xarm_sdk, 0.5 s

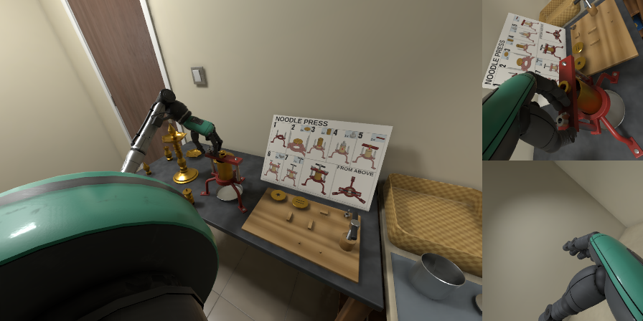R 385 -449 376, 71 70 11, 67 -71 21, 96, tips 15 -12 123, 21 106 124, 4 106 125, -13 107 122, -28 104 102. L 343 608 210, 12 4 -99, -65 76 -5, 33, tips 15 -22 124, 24 -70 125, 6 -71 125, -10 -41 62, -22 -40 57. Base. Head 52 29. Camera 103 71 518, 49 69 -54, 78 -62 -8
right.set_servo_cartesian([385.3, -448.6, 376.4, 61.2, -76.2, 162.5])
right.set_gripper_position(850)
right.move_thumb(14.9, -12.0, 123.1)
right.move_index(21.1, 105.6, 124.2)
right.move_middle(3.9, 106.3, 125.3)
right.move_ring(-12.6, 106.7, 121.6)
right.move_little(-28.1, 104.4, 102.2)
left.set_servo_cartesian([343.5, 608.3, 209.6, -177.4, 7.0, -139.3])
left.set_gripper_position(291)
left.move_thumb(14.8, -22.3, 124.1)
left.move_index(23.6, -69.6, 125.3)
left.move_middle(6.4, -70.8, 124.9)
left.move_ring(-10.3, -41.3, 62.3)
left.move_little(-22.1, -39.8, 56.7)
base.move(0.0, 0.0, 0.0)
head.move(51.6, 28.8)

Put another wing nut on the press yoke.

right.set_servo_cartesian([385.4, -448.6, 376.3, 61.2, -76.2, 162.6])
left.set_servo_cartesian([343.7, 608.5, 235.1, -177.5, 7.0, -139.2])
left.set_gripper_position(287)
left.move_thumb(15.1, -23.2, 124.0)
left.move_index(23.6, -69.8, 125.3)
left.move_middle(6.8, -70.9, 124.8)
left.move_ring(-10.2, -40.9, 64.8)
left.move_little(-21.7, -39.6, 58.2)
base.move(0.0, -0.1, 0.0)
